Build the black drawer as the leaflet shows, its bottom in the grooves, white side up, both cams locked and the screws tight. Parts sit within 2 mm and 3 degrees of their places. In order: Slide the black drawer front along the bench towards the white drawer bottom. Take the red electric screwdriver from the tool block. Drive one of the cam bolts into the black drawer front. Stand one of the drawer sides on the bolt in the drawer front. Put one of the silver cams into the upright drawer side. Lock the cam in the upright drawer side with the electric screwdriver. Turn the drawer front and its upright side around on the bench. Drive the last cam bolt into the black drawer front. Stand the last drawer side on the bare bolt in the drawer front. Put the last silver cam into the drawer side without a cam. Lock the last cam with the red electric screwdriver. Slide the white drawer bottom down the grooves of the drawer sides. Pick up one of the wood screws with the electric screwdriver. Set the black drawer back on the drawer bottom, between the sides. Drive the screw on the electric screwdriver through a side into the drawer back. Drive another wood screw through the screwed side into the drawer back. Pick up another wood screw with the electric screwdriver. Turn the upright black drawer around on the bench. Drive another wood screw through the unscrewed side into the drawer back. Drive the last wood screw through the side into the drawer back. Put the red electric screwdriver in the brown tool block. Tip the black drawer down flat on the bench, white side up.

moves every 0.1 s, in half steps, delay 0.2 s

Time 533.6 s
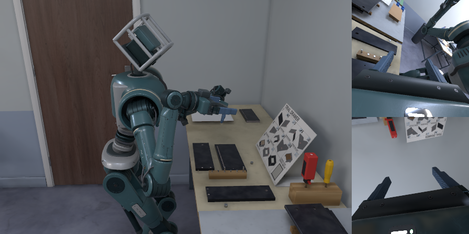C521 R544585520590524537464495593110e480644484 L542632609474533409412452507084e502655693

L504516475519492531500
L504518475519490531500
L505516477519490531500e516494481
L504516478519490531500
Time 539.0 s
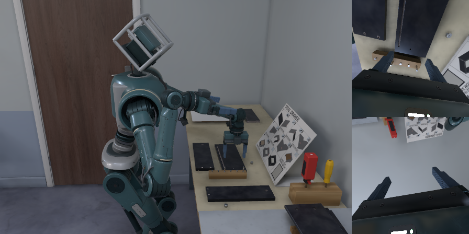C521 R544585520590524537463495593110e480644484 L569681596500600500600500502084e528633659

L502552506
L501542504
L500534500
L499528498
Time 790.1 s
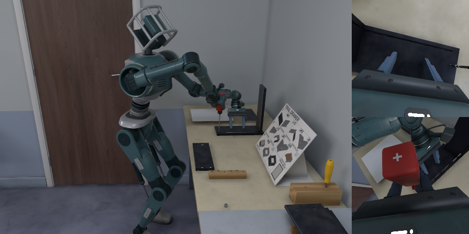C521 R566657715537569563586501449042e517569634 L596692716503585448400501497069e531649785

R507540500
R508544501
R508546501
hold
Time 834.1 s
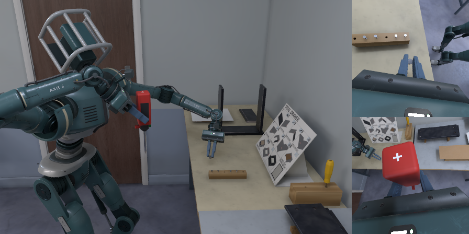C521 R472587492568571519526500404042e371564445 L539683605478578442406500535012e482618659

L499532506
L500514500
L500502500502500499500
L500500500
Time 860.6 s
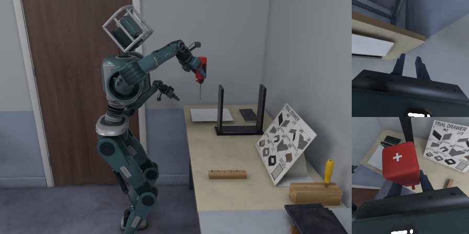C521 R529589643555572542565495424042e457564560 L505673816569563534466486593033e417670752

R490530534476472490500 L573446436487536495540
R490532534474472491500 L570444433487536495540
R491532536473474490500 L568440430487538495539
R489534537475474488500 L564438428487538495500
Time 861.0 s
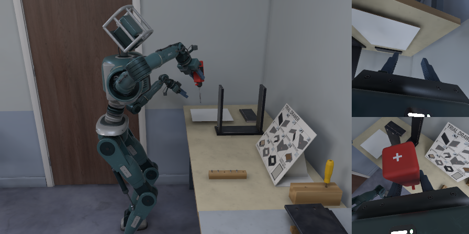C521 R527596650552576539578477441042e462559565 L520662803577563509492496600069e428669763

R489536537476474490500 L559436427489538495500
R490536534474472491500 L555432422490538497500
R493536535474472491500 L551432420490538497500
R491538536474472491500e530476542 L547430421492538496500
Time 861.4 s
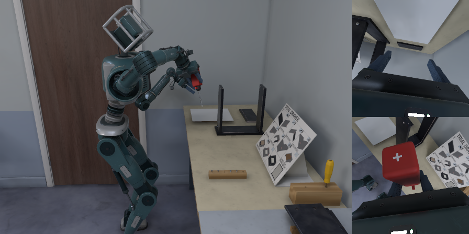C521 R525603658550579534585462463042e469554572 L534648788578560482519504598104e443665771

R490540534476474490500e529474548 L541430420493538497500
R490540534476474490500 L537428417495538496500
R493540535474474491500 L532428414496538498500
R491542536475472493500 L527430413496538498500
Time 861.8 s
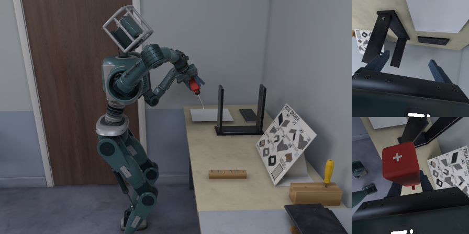C521 R524612666550582529587451489042e476549581 L543633771571557458546508588104e460658775

R491542536475472493500 L522430413498538497500e568452503
R490544534476472490500 L518430414499540496500e562446512
R491544533476474490500 L513434415500540497500e554440521
R491544536474474491500 L508436414502538499500e549434521
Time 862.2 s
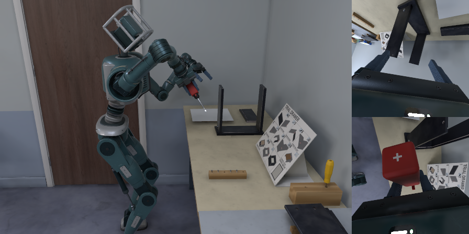C521 R522621673549584523583447517042e484546594 L548618752557555439569508572104e474647776

R493544535474474491500 L502438416503538498500e545430522
R493548535476472490500 L498440418505538497500e544430513
R493548535476472490500 L495446420506538498500e545428505
R491548533474474491500 L492450420508538497500e544430496
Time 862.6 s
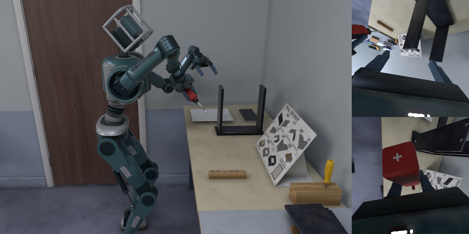C521 R520631681551584517574447543042e491545610 L550605734538557427587505550104e485633780

R490550534474474491500 L487456423509536496500e540430491
R491550536476472490500 L485462427512536496500e537430486
R491552536476472490500 L483470431515534497500e535434477
R493552535475474493500 L484478436517534496500e532436475
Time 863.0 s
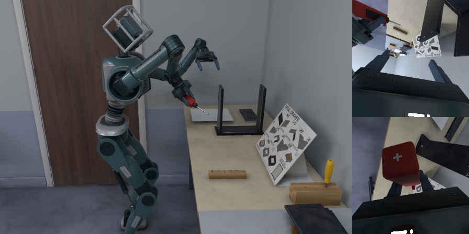C521 R519642688554583511559453566042e496548628 L547595717519562424597501524104e494617779

R493554535474474491500 L483486441519532496500e527430479
R493554535474472491500e514544571 L486494449524530495500e522430482
R491556536474472491500e524564554 L486504456525528494500e517434478
R493556535474474491500e527578545 L492514464528524495500e514438478
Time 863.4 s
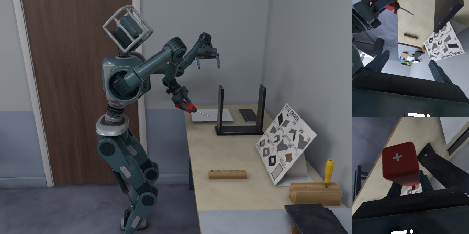C521 R518654696558581506541464584042e498555645 L544591704502572431600497500104e499603774

R494558536476474490500e523584540 L500524476531520495500e509440479
R492558537476472490500e518584536 L506532488534516496500e507448475
R492560537474472491500e513586535 L516542501537510496500e505454477
R494560536475474493500e506586533 L528550512537504496500e505460477
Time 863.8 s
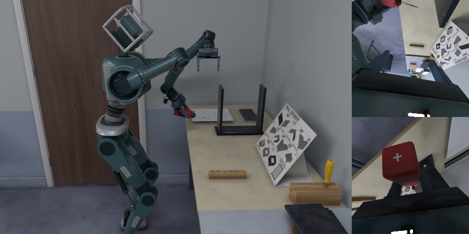C521 R516667704562578503521479596042e503573654 L543594698495586449598496482104e502590769

R501562533478476493500e505588524 L537552525537496496500e504464478
R511564529481478494500e502588513 L547554535537488496500e502472479
R524554517489486495500 L553554544535482497500
R531540505e505556487 L558552547530478498500
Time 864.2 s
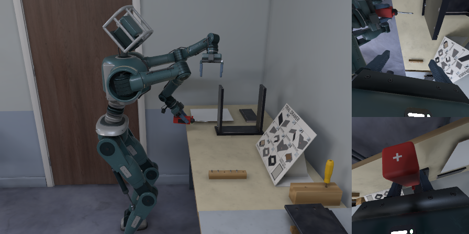C521 R516680711566575502502496600042e504592659 L550605702496596474598499481104e503582764

R523520501e508536480 L559548549528476498500
R509508499500500500500e503520490 L555542547524474500500
L534526530514482500500
L514508512506492498500
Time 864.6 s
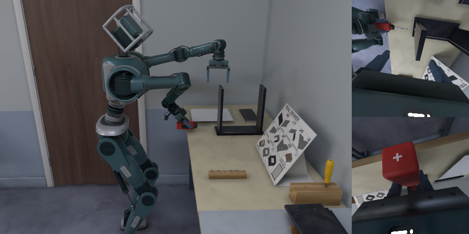C521 R521688713567574502497500600042e505600657 L562615712500600495600500497104e504582757

hold
hold
hold
hold
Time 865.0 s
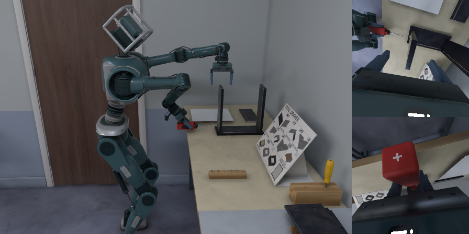C521 R521688713567574502497500600042e505600657 L565617714500600500600500503104e505582756

hold
hold
L498498501
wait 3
L499516508500500500460
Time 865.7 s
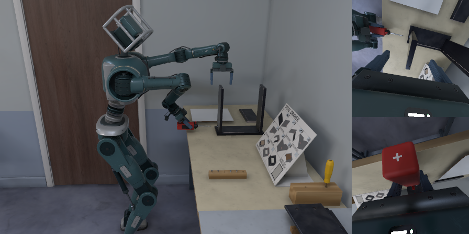C521 R521688713567574502497500600042e505600657 L565617715500600500600500503104e504582756

L498534518500500500460
L497540517500500500460
L499536508500500500466
L498534501
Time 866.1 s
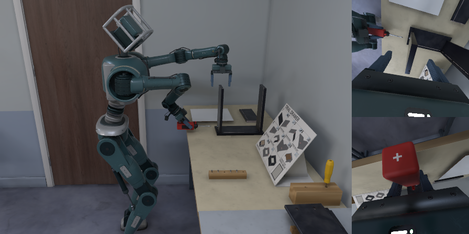C521 R521688713567574502497500600042e505600657 L565623717500600500600500503084e504585760

L500532500
L500520500
hold
hold
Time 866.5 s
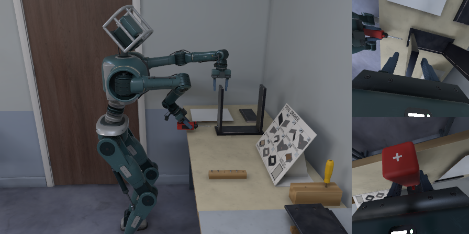C521 R521688713567574502497500600042e505600657 L565629717500600500600500503059e504588761

L500500500500500500460
L500500500500500500460
L500500500500500500460
L500498500500500500460
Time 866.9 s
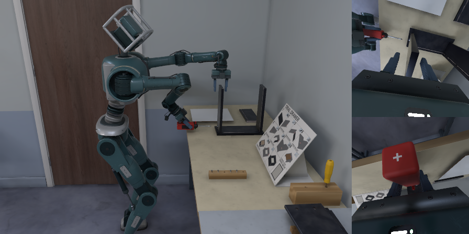C521 R521688713567574502497500600042e505600657 L565629717500600500600500503046e504588761

L500498500500500500463
hold
hold
hold
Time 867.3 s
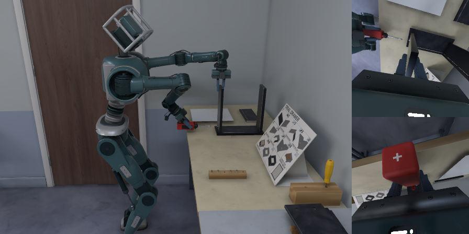C521 R521688713567574502497500600042e505600657 L565629717501600500600499503015e504588761

L497502500
L497506500
L497510500
L497512500
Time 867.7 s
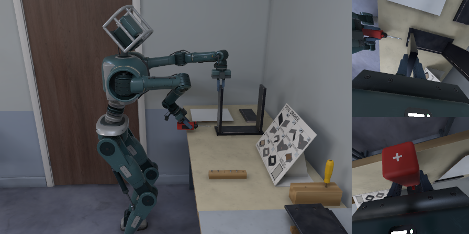C521 R521688713567574502497500600042e505600657 L565629717501600500600499503014e504588761

hold
hold
R512500504e503512490 L500520500
R526500506e507524478 L499526498
R535502507e505530477 L499534498
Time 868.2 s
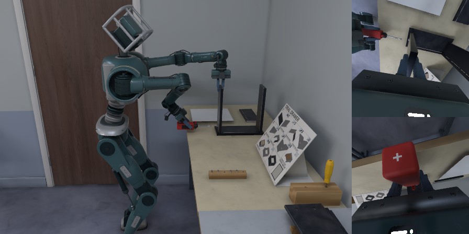C521 R521688713568574502497500600042e505601657 L565629717502600500600498503014e504588761

R535502507e503530480 L500540500
R531502505e503522483
R525502504e502516486
R517502503e500518490
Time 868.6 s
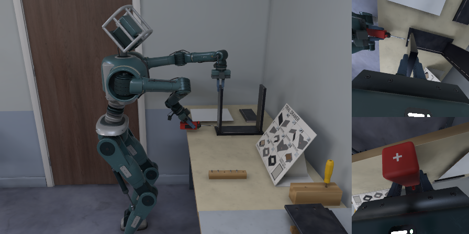C521 R527688714568574502497500600042e506607652 L565629717502600500600498503014e504588761

R511500502e500514490
R507500500e500514490
R507500500e500514490
R510500500e500512490
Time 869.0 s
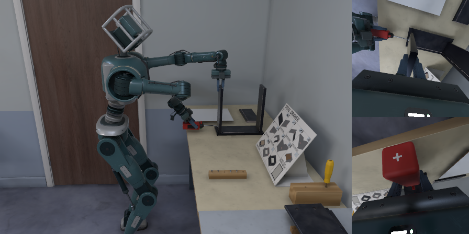C521 R530689715568574502497500600042e506610650 L565629717502600500600498503014e504588761

R512500499500502500500e500512493
R510500500
R510500500
hold
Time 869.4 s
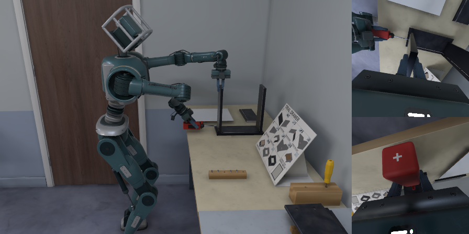C521 R531688715568574502498500600042e506613649 L565629717502600500600498503014e504588761

hold
R504500499
R502500499500500500500
R502502499
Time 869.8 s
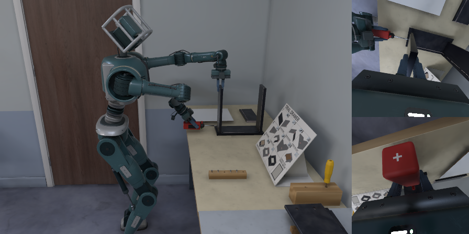C521 R531688715567574501498500600042e506613649 L564629717502600500600498503014e504588761

R502504499
R503504500
R506502501
R508502501
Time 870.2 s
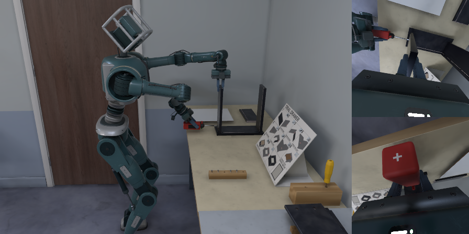C521 R531688714568574501498500600042e506613648 L565629717502600500600498503014e504588761

R510502500
hold
hold
hold
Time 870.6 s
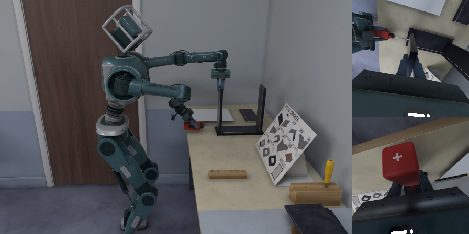C521 R531689715567574501498500600042e506613648 L564629717502600500600498503014e504588761

hold
hold
hold
hold
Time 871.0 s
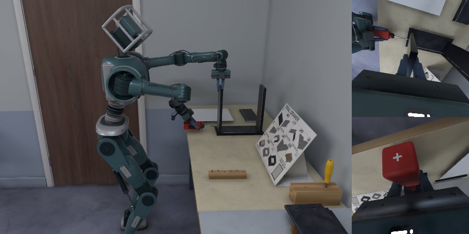C521 R531689715567574502498500600042e506613648 L565629717502600500600498503014e504588761

hold
hold
hold
R507498500
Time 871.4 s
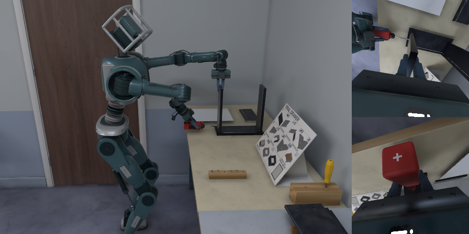C521 R531689715567574502497500600042e506613648 L565629717502600500600498503014e504588761

R510500500
hold
R512500499
R513500501
R514500500
R517500500
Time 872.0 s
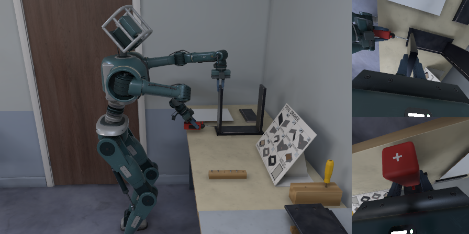C521 R531689715567575501498500600042e506613648 L564629717502600500600498503014e504588761

hold
R520500501
R520500501
hold
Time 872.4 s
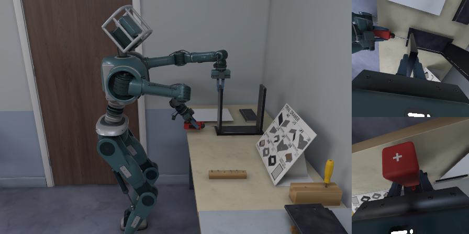C521 R532689715567575501498500600042e506613648 L565629717503600500600497503014e504589761

L497540500
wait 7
L497548500
R517500500 L497554500
R520500501 L497556500
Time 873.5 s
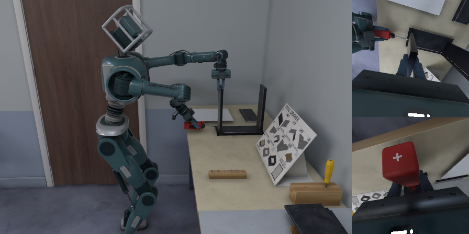C521 R532689715566575501498501600042e506613649 L565629717503600500600497503014e504588761

R522502499
R524502500
R527502500
hold
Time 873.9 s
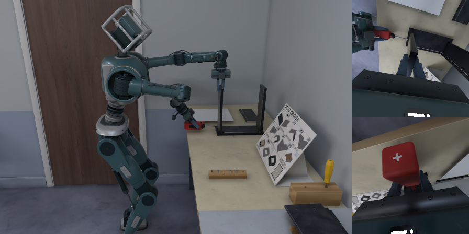C521 R532689715567575500498501600042e506613649 L565629717503600500600497503014e504589761

hold
hold
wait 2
R517500500 L497548500
R509500499 L497538500
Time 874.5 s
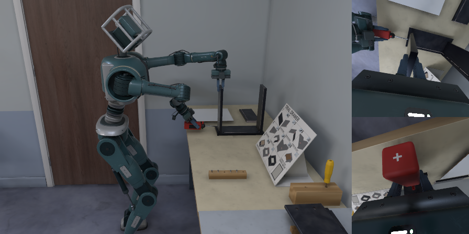C521 R532689715566575500498502600042e506613649 L565629717503600500600497503014e504589761

R499500498 L497530500
R489500498 L497520500
R477496499 L496510501
R466492500 L494502499
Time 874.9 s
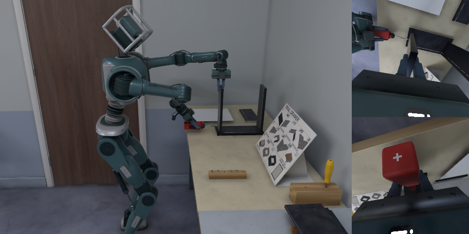C521 R531689715567574502498500600042e506613648 L565629717502600500600498503014e504588761

R461490500
R466490500 L497500500
R477494499
R488498501
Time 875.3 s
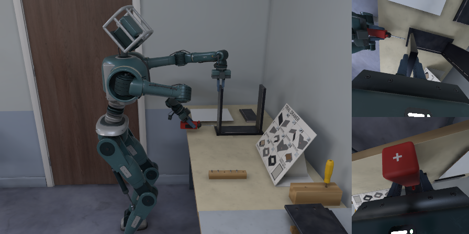C521 R524687714567574502498500600042e506613649 L565629717501600500600499503014e504588761

R496500501
hold
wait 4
R499502498
hold
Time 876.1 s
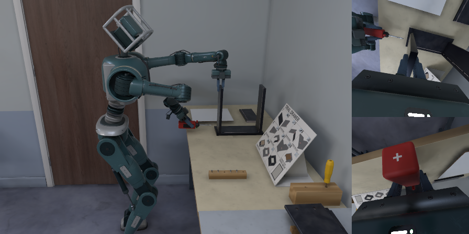C521 R523687714567574502498500600042e506613649 L565629717501600500600499503014e504588761

hold
R498498501
hold
L498496501
L500490500
L500484500
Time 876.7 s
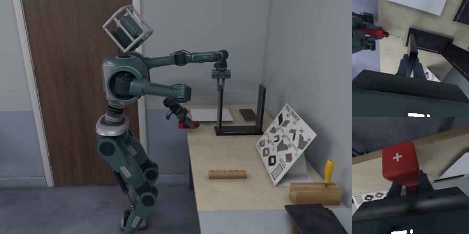C521 R523687714567574502498500600042e505613649 L565629717501600500600499503014e504588761

L499482498
hold
L500490500
hold
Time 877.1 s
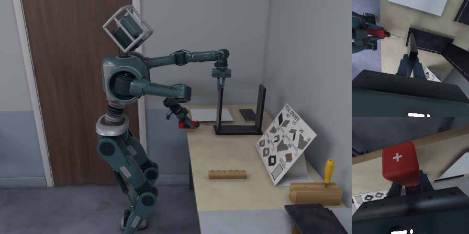C521 R523687714567574502498500600042e505613649 L565627717499600500600501503014e504587760

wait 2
L500500500
L500504500
L500510500
L500510500
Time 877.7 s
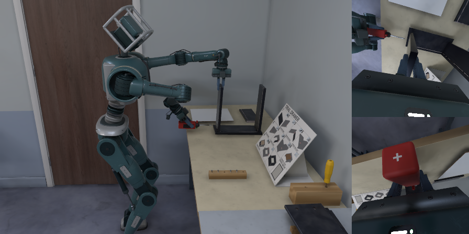C521 R523687714567574502498500600042e505613649 L564627717499600500600501503014e504587760

hold
hold
hold
L500500500501498502535
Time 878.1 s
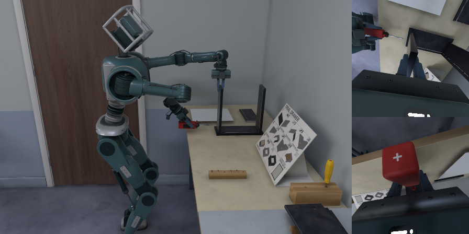C521 R523687714567574502498500600042e505613649 L565629717501600500600499503014e504588761

hold
hold
hold
hold
hold
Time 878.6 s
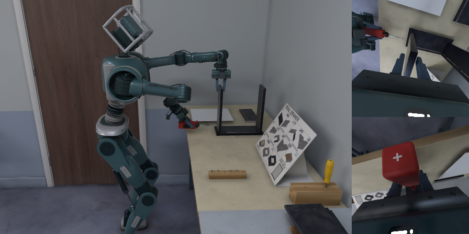C521 R523687714567574502498500600042e505613649 L565629717501600500600499504039e504588761

hold
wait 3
R487474499 L500462500
R474448498 L501428504500502500540
R470434499 L500432517502514496500
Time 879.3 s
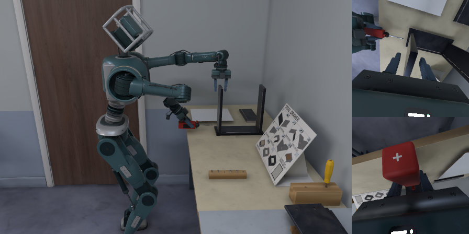C521 R523687714567574501498500600042e506612649 L565628717500600500600500504049e504587760

R473442500 L501468533505524494500
R484464499 L507506544506532491500
L506532547506536491500
L505544548506536491500
